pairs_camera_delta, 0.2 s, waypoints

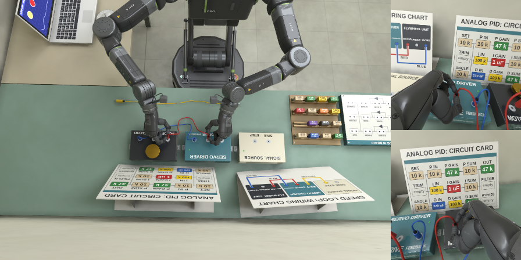R -116 29 1182, 57 45 69, -39 88 -26, 3, tips 17 34 106, 18 58 108, 7 45 63, -10 43 56, -22 42 51. L 54 32 1187, -62 43 66, -36 -90 25, 3, tips 17 -34 106, 19 -58 108, 7 -45 63, -10 -43 56, -22 -42 51. Base. Camera 2066, 3 -26 -97

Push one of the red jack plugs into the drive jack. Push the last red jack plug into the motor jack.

R: position x=+0 y=+5 z=+2 rotation rx=-0.3 ry=+0.1 rz=+0.1 grip=-3 thumb thumb_x=+1 thumb_y=+9 thumb_z=-4 index index_x=+2 index_y=-9 index_z=-5 middle middle_x=+0 middle_y=-1 middle_z=+0 ring ring_x=+0 ring_y=+0 ring_z=+0 little little_x=+1 little_y=+0 little_z=+0 | L: position x=+0 y=+5 z=+0 rotation rx=-0.2 ry=-0.4 rz=+0.0 grip=-2 thumb thumb_x=+0 thumb_y=-5 thumb_z=-3 index index_x=+0 index_y=+6 index_z=-4 middle middle_x=+0 middle_y=+0 middle_z=+0 ring ring_x=+0 ring_y=-1 ring_z=+0 little little_x=+1 little_y=+0 little_z=+0 | base forward=+0 left=+0 turn_left=+0.0
